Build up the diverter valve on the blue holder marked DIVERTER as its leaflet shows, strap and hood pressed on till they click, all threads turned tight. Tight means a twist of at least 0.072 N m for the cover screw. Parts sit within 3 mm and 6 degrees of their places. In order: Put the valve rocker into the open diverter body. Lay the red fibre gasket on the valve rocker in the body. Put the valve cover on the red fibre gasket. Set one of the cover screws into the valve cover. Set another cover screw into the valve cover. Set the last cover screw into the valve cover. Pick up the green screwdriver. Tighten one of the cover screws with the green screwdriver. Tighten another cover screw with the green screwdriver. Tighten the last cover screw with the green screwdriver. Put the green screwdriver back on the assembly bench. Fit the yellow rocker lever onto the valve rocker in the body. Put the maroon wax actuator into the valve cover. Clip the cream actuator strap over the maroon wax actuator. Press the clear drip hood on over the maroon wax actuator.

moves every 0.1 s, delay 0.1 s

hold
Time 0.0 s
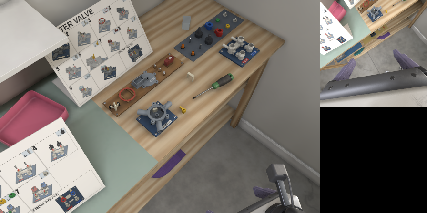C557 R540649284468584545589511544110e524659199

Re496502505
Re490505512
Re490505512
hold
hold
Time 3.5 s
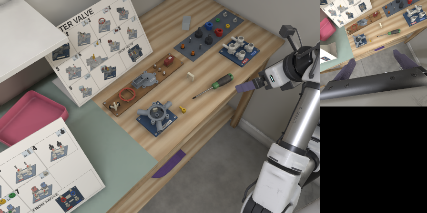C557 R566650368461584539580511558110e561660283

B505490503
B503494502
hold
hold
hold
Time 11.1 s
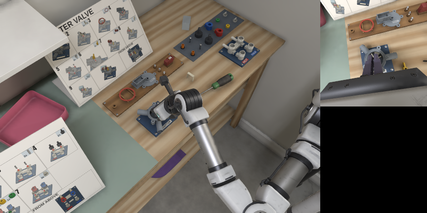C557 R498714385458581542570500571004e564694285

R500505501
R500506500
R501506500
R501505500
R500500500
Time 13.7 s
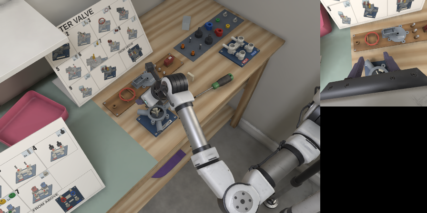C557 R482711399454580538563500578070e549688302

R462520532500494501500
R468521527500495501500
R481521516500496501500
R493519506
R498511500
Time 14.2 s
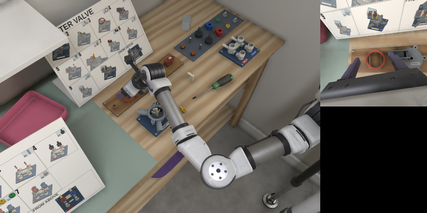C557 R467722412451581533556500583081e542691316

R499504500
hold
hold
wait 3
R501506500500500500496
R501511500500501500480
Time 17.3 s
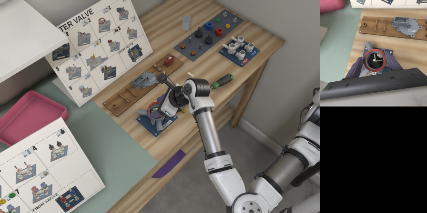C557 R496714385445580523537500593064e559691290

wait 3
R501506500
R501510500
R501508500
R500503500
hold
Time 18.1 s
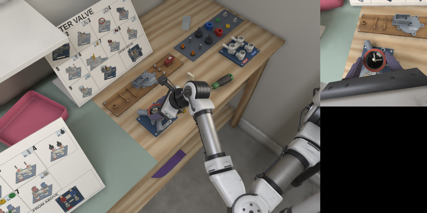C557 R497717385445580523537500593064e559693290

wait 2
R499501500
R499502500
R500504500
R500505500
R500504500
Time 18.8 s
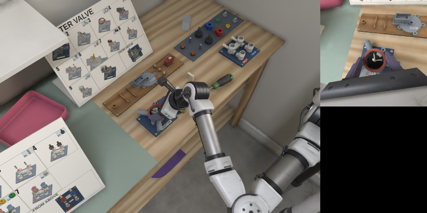C557 R497718385445580523537499593064e560693290

hold
R500503500499500500500
R500500500
hold
R500500500500500500500
hold
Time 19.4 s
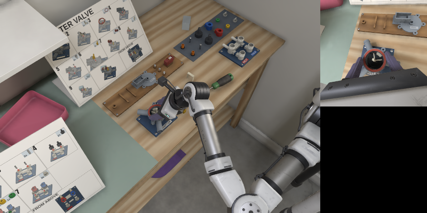C557 R497718385444580522537500593064e560693290

hold
hold
R499500500499500500511
hold
hold
hold
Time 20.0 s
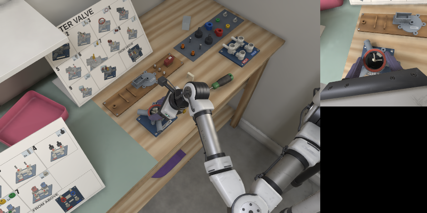C557 R496718385444580522537500593064e559693290

hold
hold
hold
hold
R500487500
R499474503500498500467
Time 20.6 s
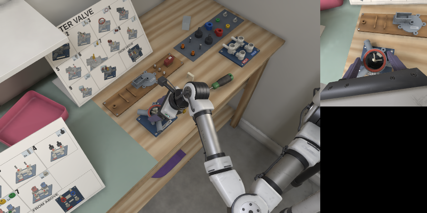C557 R496717385444580522537500593075e559692290

R493472515500488500500
R486481530500476500500
R480494545500465499500
R477504552500458499500e452465591
R477510555499454500500
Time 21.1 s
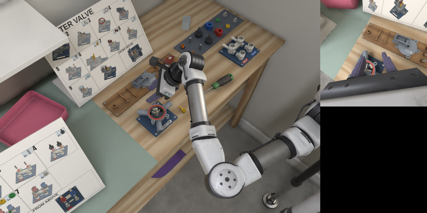C557 R489710402442582496492500600042e540680318

R478509554499454501500
R482511549500458501500
R484511543500462502500
R489513530500473502500
R495517516
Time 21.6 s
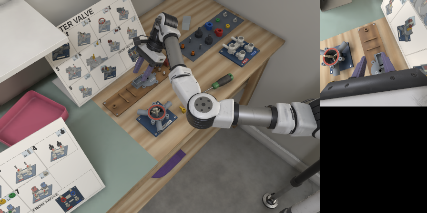C557 R480715425459581459430501571042e534677365

R497515505
R499508501
R500502500500500500500
R500501500
hold
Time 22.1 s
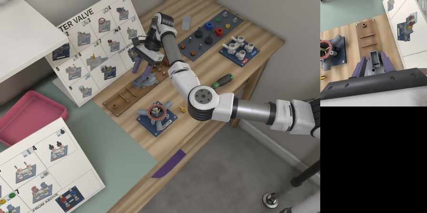C557 R480719427459581458428500570042e535679367

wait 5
R500499501
hold
hold
hold
R502508501500500500496e500499499
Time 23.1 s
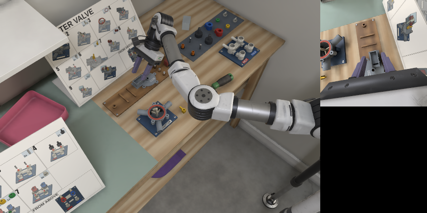C557 R480719427459581458428500570042e535679367

R503516503e500497501
R502519502500500499500e500495501
R500515501e500494501
R500509500e500497500
Re500499500
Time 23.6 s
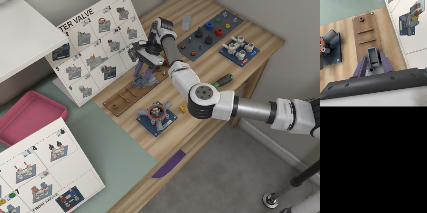C557 R480726428460581458428501570038e535677368

hold
R500500500500500500461
hold
hold
hold
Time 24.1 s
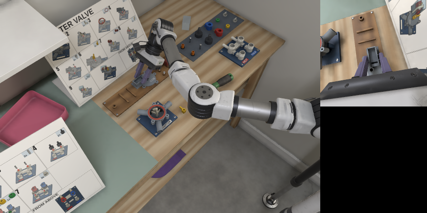C557 R480727428460581458428501570029e535677368

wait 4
R500500499
hold
hold
hold
R500487499
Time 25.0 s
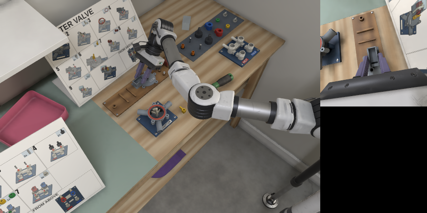C557 R480727427460581458428501570028e535677368

R500474496
R503465481
R506466463e501434463
R509473448501499500500e504428450
R511479437e507450441
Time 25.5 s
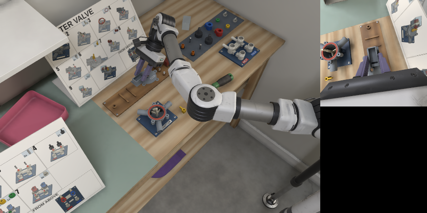C557 R482713418458581458429500570028e535656354

R513486436
R512488438
R512490441
R511494447
R507504465
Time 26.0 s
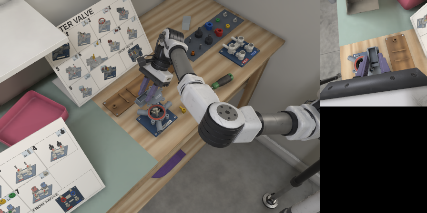C557 R488706387459581459428499570028e541647324

R503513483
R501512496500500499500
R500505499500500499500
hold
hold
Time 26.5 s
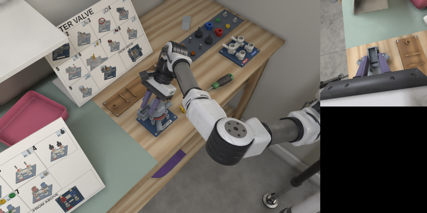C557 R490709380460582458428500569028e542649320

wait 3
R502502504
R503504506499499500500
R503503505
hold
hold
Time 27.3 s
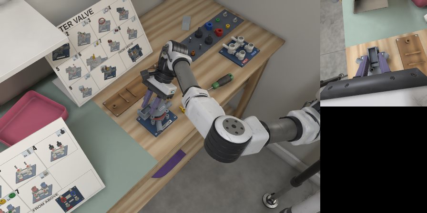C557 R491710382460581457427501569028e541649322

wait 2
R500501500
R500502500
R500504500
R500505500
R500506500
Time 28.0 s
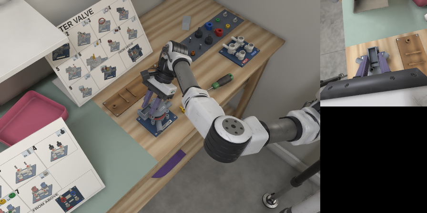C557 R491711381460581457427501569028e541650322

R500506500
R500506500
R500506500
R500506500
R500505500
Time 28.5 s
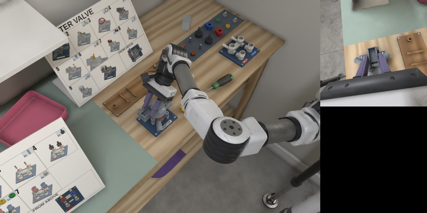C557 R491715381460581457427501569028e541651322

R500505500
R500506500
R500507500
hold
R500500500
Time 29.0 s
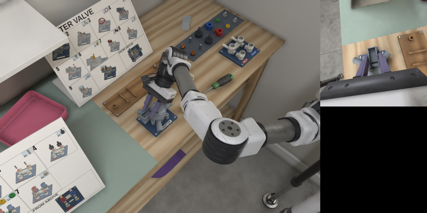C557 R491717381460581457427500569028e540652322

hold
hold
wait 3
R500500500500500500510
hold
hold
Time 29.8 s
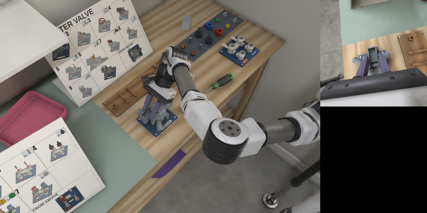C557 R491717381460581457428501569028e541652322

hold
hold
hold
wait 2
R500488501
R500477503501501500485
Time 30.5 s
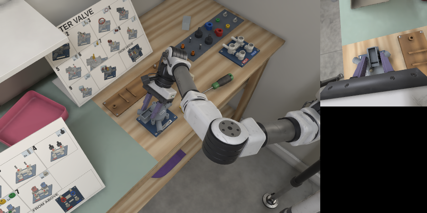C557 R491715381460581457428501569038e541651322

R502475514503509497500
R505482528505519494500
R508494542506530490500
R511506551507537487500
R513512554506540485500
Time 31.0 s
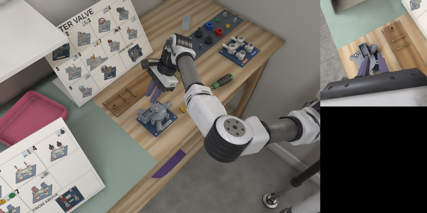C557 R494709398459589481460501592023e541650322

R514512555504541484500
R515512555502541484500
R516512553500541484500
R515511551497541484500
R515511549495540485500
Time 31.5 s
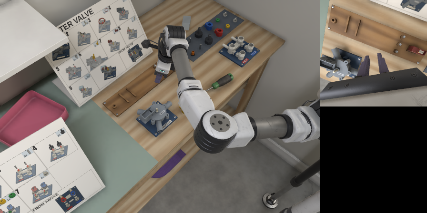C557 R501715425484599505533501595023e535660336

R514512543493536487500
R511514535493531490500
R507516521496519494500
R503517508
R500511501
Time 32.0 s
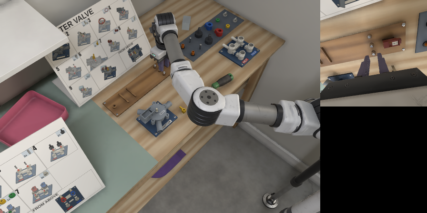C557 R506722440501600500570500572023e534665355

hold
hold
R500500500
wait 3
R500507498500500500496
R501513497500500500477
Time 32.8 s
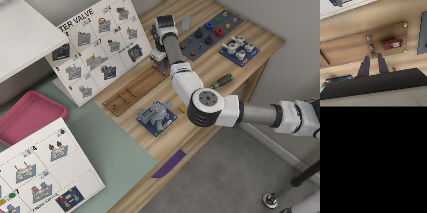C557 R506724440500600500570500572023e534666355

R501511497
hold
hold
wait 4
R499501500
hold
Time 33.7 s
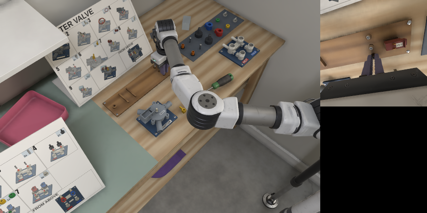C557 R506727440500600500570500572008e533668354

hold
R499490499
R498479495
R495473479e500491483
R491476462e501492467
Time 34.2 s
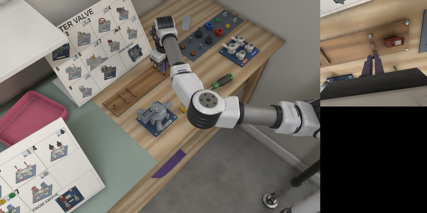C557 R505720436500600500570500572008e534665351

R488482450500500499500
R487485446
R487487444
R487488444
R488492447
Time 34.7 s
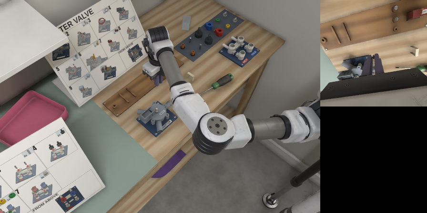C557 R499712408500600500570499572008e537661327

R490497455500501499500
R494506472
R498513488500500500500
R499511498
hold
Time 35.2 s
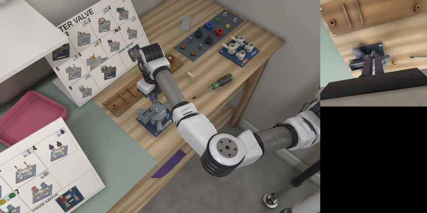C557 R496715395501600501570499571008e540663317

R500500500
hold
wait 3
R500501500
R500502499
R500503498
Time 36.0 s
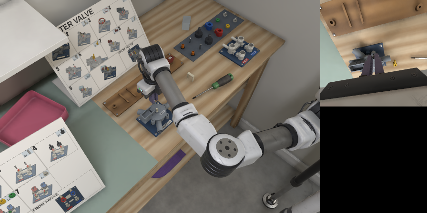C557 R496715395501600501570499572008e540663317

R500504499
R501505500
R501506501
R500500500
hold
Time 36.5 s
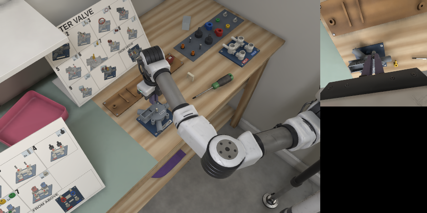C557 R496716395500600501570500572008e540663316

hold
hold
hold
hold
R500499501
R500498501
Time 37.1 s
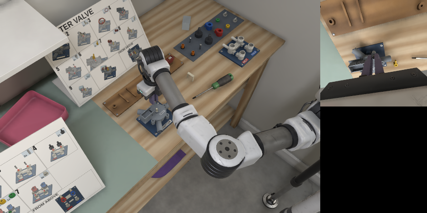C557 R496716395501600500570499572008e540663317

R501498500
R501499500
hold
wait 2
R500501500
hold
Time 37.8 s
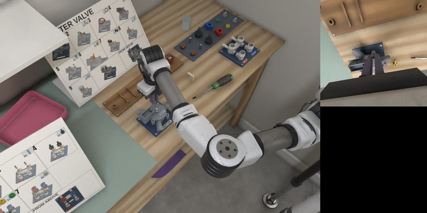C557 R496715395501600501570499572008e540663317

R500502499
R500504499
R500506500
R500506501
R500500500
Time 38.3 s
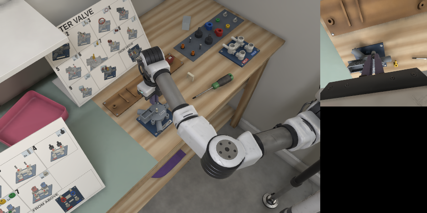C557 R496717395501600500570499572008e540663316

hold
hold
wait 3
R500501501
R500502501
R499502501
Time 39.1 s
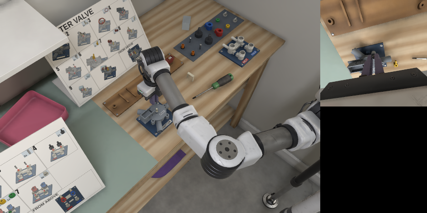C557 R496717395501600500570499572008e540664317

hold
hold
R500500499
hold
R500500499
R501500499
